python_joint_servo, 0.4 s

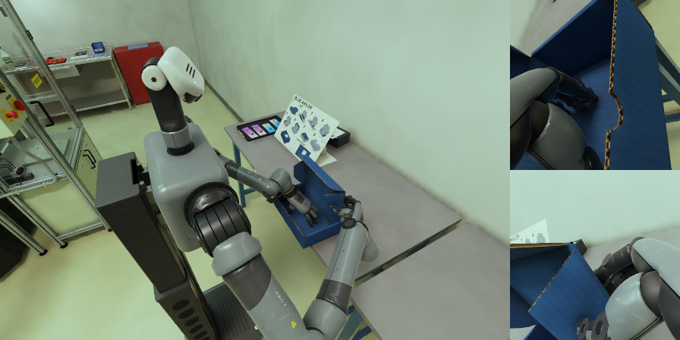R joints 8 54 -23 112 106 -28 14, 535 -112 1053, -8 91 -40, 99 13 10, 29, tips 17 25 123, 26 70 124, 6 69 124, -15 69 121. L joints 18 34 -58 112 21 -52 3, 458 -6 897, 16 6 -99, -46 89 -2, 96, tips 17 10 122, 29 -102 125, 6 -106 125, -18 -107 121. Torso joints 791. Base. Camera 22 -527 1737, 30 70 -64, 90 -43 -5
right.servo_j([0.138, 0.945, -0.410, 1.955, 1.848, -0.495, 0.252])
right.gripper.move(0.029)
right.move_thumb(0.017, 0.025, 0.123)
right.move_index(0.026, 0.070, 0.124)
right.move_middle(0.006, 0.069, 0.124)
right.move_ring(-0.015, 0.069, 0.121)
left.servo_j([0.314, 0.595, -1.010, 1.951, 0.375, -0.914, 0.045])
left.gripper.move(0.096)
left.move_thumb(0.017, 0.010, 0.122)
left.move_index(0.029, -0.102, 0.125)
left.move_middle(0.006, -0.106, 0.125)
left.move_ring(-0.018, -0.107, 0.121)
torso.move(0.791)
base.move(0.000, 0.000, 0.000)

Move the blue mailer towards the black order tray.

right.servo_j([0.032, 0.954, -0.172, 1.856, 2.045, -0.723, 0.064])
right.gripper.move(0.054)
right.move_thumb(0.017, 0.010, 0.123)
right.move_index(0.027, 0.084, 0.125)
right.move_middle(0.006, 0.082, 0.125)
right.move_ring(-0.016, 0.082, 0.121)
left.servo_j([0.319, 0.592, -1.019, 1.935, 0.378, -0.929, 0.042])
left.gripper.move(0.083)
left.move_thumb(0.018, 0.008, 0.123)
left.move_index(0.028, -0.091, 0.127)
left.move_middle(0.006, -0.107, 0.124)
